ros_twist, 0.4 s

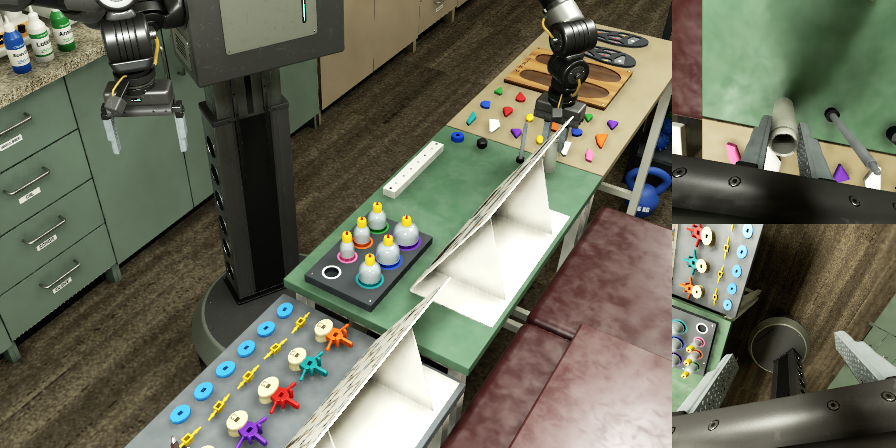R 364 -342 382, 0 0 -100, -42 -91 0, 110. L 378 629 81, 0 0 -100, -88 -47 0, 28. Base. Camera 1532 -535 1125, -69 33 -64, 45 89 -2

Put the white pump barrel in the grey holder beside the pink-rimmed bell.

right_twist: {linear: {x: 0.000, y: 0.000, z: 0.000}, angular: {x: 0.00, y: 0.00, z: 0.00}}
right_gripper: {position: 0.110}
left_twist: {linear: {x: 0.007, y: -0.030, z: 0.115}, angular: {x: 0.00, y: 0.00, z: 0.00}}
left_gripper: {position: 0.018}
cmd_vel: {linear: {x: 0.000, y: 0.000}, angular: {z: 0.000}}
